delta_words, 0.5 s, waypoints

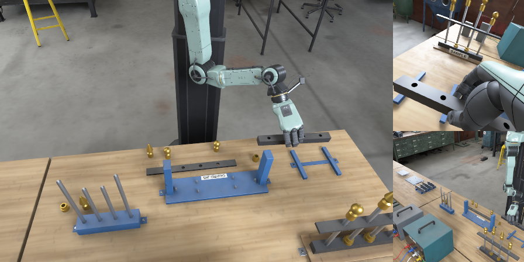R 393 779 728, 32 95 0, 9 -3 -100, 24, tips 21 33 148, 27 76 150, 6 76 150, -16 76 145. Camera 881, 1 72 70, 100 -1 0

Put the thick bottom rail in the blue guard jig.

R left 194 up 15 away 16 tipaway 13 tipleft 4 close 15t501528491i500484495m500493497r500496499
